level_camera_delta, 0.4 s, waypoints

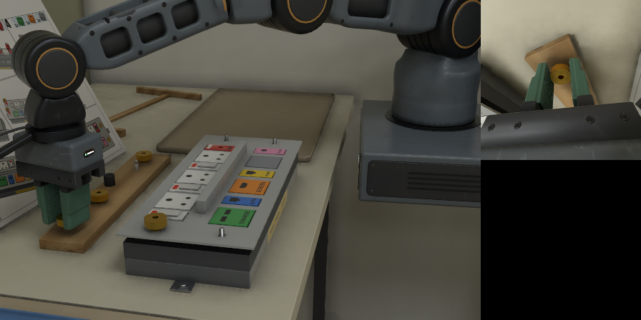R -222 343 738, 0 100 -1, -88 1 48, 24. Base. Camera 381, 0 35 94, 100 1 0

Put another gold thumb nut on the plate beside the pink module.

R525440519500469500476 B500500500
